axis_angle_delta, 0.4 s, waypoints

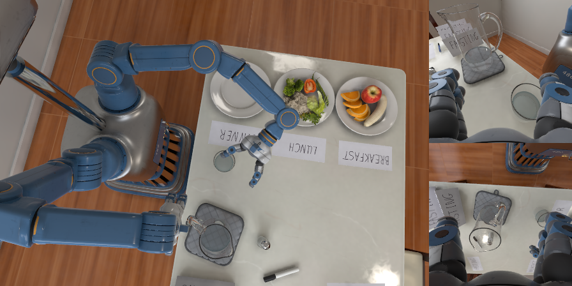R 341 -285 316, 0 0 -100, 0 100 0, 115, tips 0 -72 116, 15 70 117, -15 70 117. L 511 -87 175, -53 -75 -38, -81 59 -2, 110, tips 0 67 117, 15 -66 118, -15 -66 118. Camera 443 -215 1100, -3 21 -98, 99 15 0

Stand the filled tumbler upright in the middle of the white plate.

right position: 0.0 0.0 -0.1
left position: 0.3 7.3 -3.6; rotation: 0.68 -0.53 -0.51 13.1; gripper: 10.8; thumb: 0.0 -0.2 0.1; index: 0.0 0.1 -0.1; middle: 0.0 0.1 -0.1
